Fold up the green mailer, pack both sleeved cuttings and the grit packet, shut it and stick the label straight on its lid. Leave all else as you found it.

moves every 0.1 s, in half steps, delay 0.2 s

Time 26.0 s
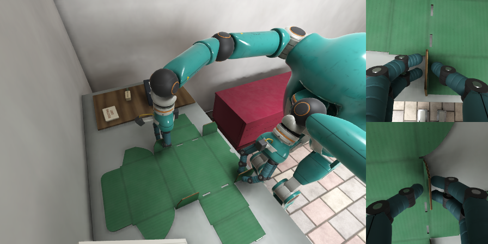C544 R480621350490599503461493592008t500487645i512513646m488511647e530565409 L543622319449583477460500592010t500514645i512486646m488487647e602572264

Rt500504500i500495500m500495500 Lt500496500i500504500m500505500
Rt500504500i500495500m500499500 Lt500496500i500505500m500505500
R500500500500500502500t500502499i500499499m500497499 L498500500502500498500t500496500i500505500m500504500
R506498502495500512500t500506497i500496498m500494497e488482543 L494498498505500490500t500499500i500501500m500502499
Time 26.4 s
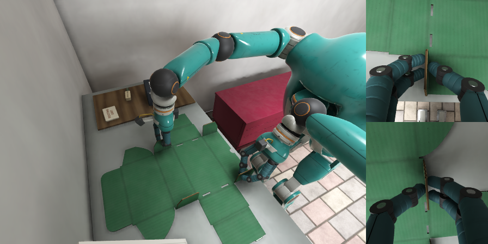C544 R480621350490599503461493592001t500490646i512508647m488508647e530565409 L543622319449583477460500592001t500510645i512490646m488492647e602572264

R512496505489500525500t500510495i500493496m500491496 L490496495509500479500t500496498i500502499m500504498
R517494509486500531500 L486494493512500471500t500492496i500505497m500508496
R519496509486500531500t500510495i500492496m500491496 L482492493514500467500t500489494i500507496m500510495
R520496507486500533500 L482494493514500467500t500490495i500506497
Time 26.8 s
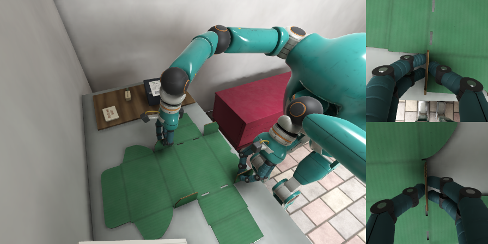C544 R482620351478598499462492592000t500491645i512507646m488507646e528561417 L542622319458589481460500592000t500509646i512492647m488492647e602571264

R522498507484500533500m500492497 L482496493514500467500m500512495
R524498507484500533500 L482496493516500467500
R525500509484500533500 L480498493516500467500i500505499m500513494
R522504507484498533500 L481500491512500471500i500504499m500514493
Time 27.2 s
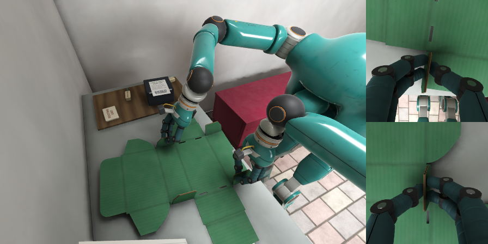C544 R485619353454588489464493593000t500491645i512507646m488506646e526558431 L539621317482598492460500592000t500508645i512494645m488491648e599570266

R522506507484498533500 L480502493511500475500
R522508507486500533500 L480504495507500486500m500516493
R522508505486500533500 L482506493504498494500
R522508505489500525500 L482506493i500502500m500515494
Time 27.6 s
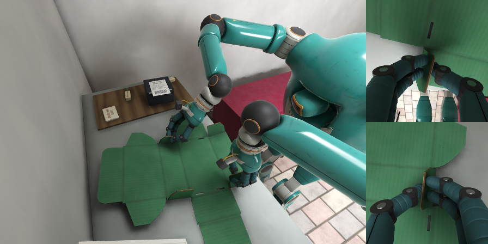C544 R489620355434572480465495594000t500490645i512507646m488506646e526558439 L535621316502600501461500592000t500508645i512494645m488489648e594570270

R524510505495498510500t500512495i500494498 L482510493
R522514503 L480514493
R524518505 L480516493
R526522504e500504496 L480520495t500491496m500519492
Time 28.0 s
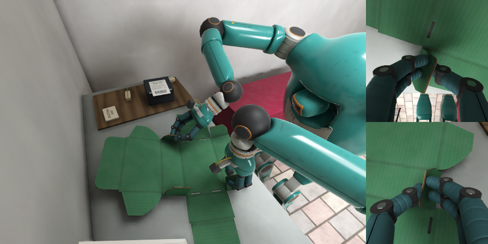C544 R492620356424560475466495594000t500490646i512506646m488508647e526562441 L533621315504600502461500592000t500508645i512494645m488487649e592571272

R522526505 L482522495
R520528503 L484524495
R520530501 L484524497
R518530499t500511494i500489496m500487495 L486522499
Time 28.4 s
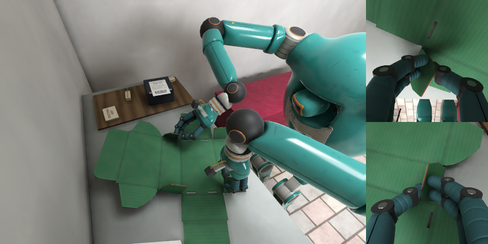C544 R495621358423559476466495594002t500491646i512509647m488510648e526562441 L530623313504600501461500592002t500508645i512494646m488485649e591572274

R514526499 L488518499
L490516501
L492516500t500490496i500506497m500518494
hold
